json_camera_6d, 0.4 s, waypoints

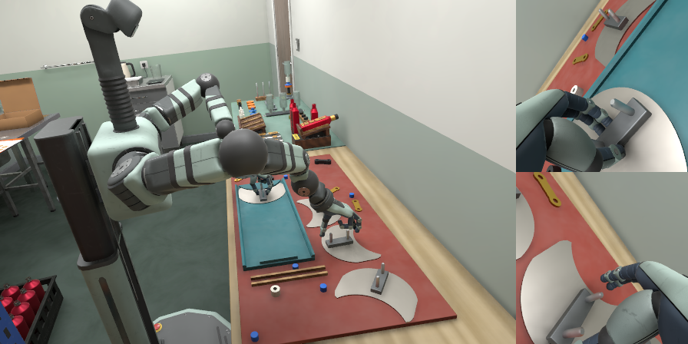R 228 165 943, 10 90 43, 98 -15 10, 81, tips 13 -9 103, 20 89 104, 5 89 105, -8 34 56. L 15 73 1235, 11 90 43, -99 13 -2, 19, tips 13 -24 104, 20 -56 105, 6 -55 104, -9 -36 47. Base. Camera 1434, -10 -90 -43
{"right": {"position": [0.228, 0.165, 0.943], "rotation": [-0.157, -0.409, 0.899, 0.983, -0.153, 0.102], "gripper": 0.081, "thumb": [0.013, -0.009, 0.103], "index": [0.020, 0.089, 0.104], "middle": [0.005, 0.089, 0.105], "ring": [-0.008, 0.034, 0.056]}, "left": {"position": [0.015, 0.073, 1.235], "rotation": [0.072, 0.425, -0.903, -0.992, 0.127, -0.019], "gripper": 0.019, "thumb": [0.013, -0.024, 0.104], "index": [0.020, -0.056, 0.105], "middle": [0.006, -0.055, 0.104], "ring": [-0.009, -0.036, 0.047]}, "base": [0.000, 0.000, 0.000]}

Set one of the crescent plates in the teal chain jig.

{"right": {"position": [0.232, 0.193, 0.957], "rotation": [-0.157, -0.413, 0.897, 0.982, -0.160, 0.098], "gripper": 0.081, "thumb": [0.013, -0.010, 0.103], "index": [0.020, 0.089, 0.104], "middle": [0.005, 0.089, 0.105], "ring": [-0.008, 0.033, 0.056]}, "left": {"position": [0.016, 0.075, 1.235], "rotation": [0.071, 0.426, -0.902, -0.992, 0.125, -0.019], "gripper": 0.022, "thumb": [0.013, -0.022, 0.104], "index": [0.020, -0.057, 0.105], "middle": [0.006, -0.057, 0.105], "ring": [-0.008, -0.036, 0.047]}, "base": [0.000, 0.000, 0.000]}
